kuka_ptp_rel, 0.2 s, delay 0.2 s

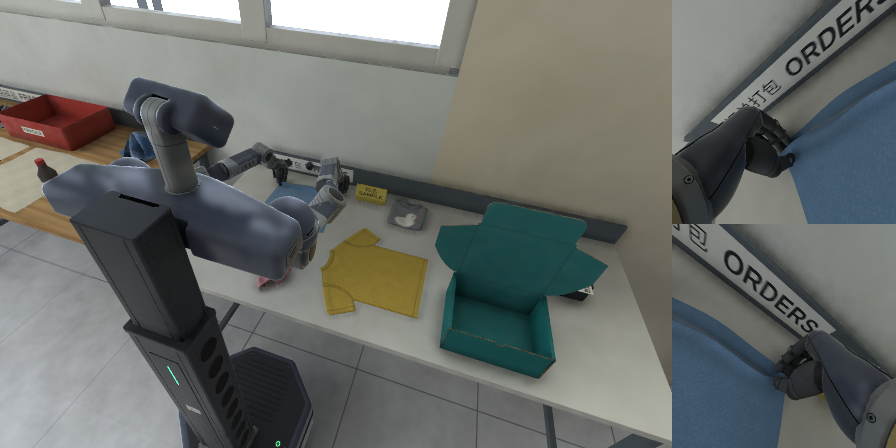R joints -6 73 -59 10 43 -43 22, 765 -93 16, 1 0 -100, 100 0 1, 7, tips 15 34 125, 21 56 126, 4 56 126, -12 55 122, -28 58 110. L joints 8 67 -53 27 37 -49 18, 751 162 15, 0 0 -100, -100 0 0, 10, tips 15 -32 124, 21 -58 125, 4 -55 125, -12 -56 122, -28 -58 109. Torso joints 545. Base. Camera -417 -473 923, 72 22 -66, 33 -94 4

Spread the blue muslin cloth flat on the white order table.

R: PTP_REL {A1 -0.09, A2 0.05, A3 0.06, A4 -0.23, A5 0.07, A6 0.08, A7 -0.13}
R: GRIP(0.5)
R: SET_thumb({thumb_x 0.1, thumb_y 2.5, thumb_z -0.2})
R: SET_index({index_x 0.1, index_y -1.4, index_z -0.7})
R: SET_middle({middle_x 0.0, middle_y -3.1, middle_z -0.2})
R: SET_ring({ring_x 0.0, ring_y -1.2, ring_z 0.0})
R: SET_little({little_x -0.1, little_y -2.8, little_z 0.1})
L: PTP_REL {A1 -0.07, A2 0.04, A3 0.02, A4 -0.14, A5 0.04, A6 0.05, A7 -0.05}
L: GRIP(0.0)
L: SET_thumb({thumb_x 0.0, thumb_y -2.9, thumb_z 0.1})
L: SET_index({index_x 0.0, index_y 2.8, index_z 0.1})
L: SET_middle({middle_x 0.0, middle_y 3.0, middle_z 0.1})
L: SET_ring({ring_x 0.0, ring_y 3.0, ring_z 0.1})
L: SET_little({little_x -0.1, little_y 3.0, little_z 0.1})
